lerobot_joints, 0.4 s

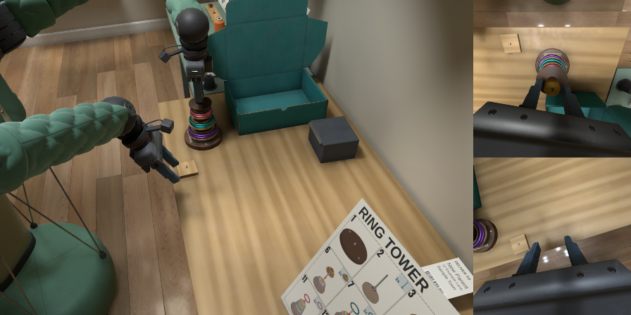R joints 115 32 -122 128 -117 57 87, 661 -16 124, 46 16 -87, 32 -95 0, 48. L joints 110 57 -109 121 -82 82 73, 659 263 170, 0 -1 -100, -21 98 -1, 39. Torso joints 554. Base. Camera 963 -679 816, -15 72 -68, 98 18 -2
{"right_j1.pos": 115.2, "right_j2.pos": 31.6, "right_j3.pos": -121.5, "right_j4.pos": 128.2, "right_j5.pos": -116.7, "right_j6.pos": 57.5, "right_j7.pos": 87.1, "right_grip.pos": 44, "left_j1.pos": 110.1, "left_j2.pos": 57.3, "left_j3.pos": -109.3, "left_j4.pos": 120.6, "left_j5.pos": -81.9, "left_j6.pos": 82.1, "left_j7.pos": 72.8, "left_grip.pos": 35, "t1.pos": 554.1, "forward.pos": 0.0, "left.pos": 0.0, "turn_left.pos": 0.0}

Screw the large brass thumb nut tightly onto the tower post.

{"right_j1.pos": 115.2, "right_j2.pos": 31.6, "right_j3.pos": -121.5, "right_j4.pos": 128.2, "right_j5.pos": -116.8, "right_j6.pos": 57.5, "right_j7.pos": 87.1, "right_grip.pos": 44, "left_j1.pos": 111.4, "left_j2.pos": 57.0, "left_j3.pos": -110.9, "left_j4.pos": 120.7, "left_j5.pos": -81.8, "left_j6.pos": 81.3, "left_j7.pos": 122.4, "left_grip.pos": 35, "t1.pos": 554.6, "forward.pos": -0.1, "left.pos": 0.0, "turn_left.pos": 0.0}
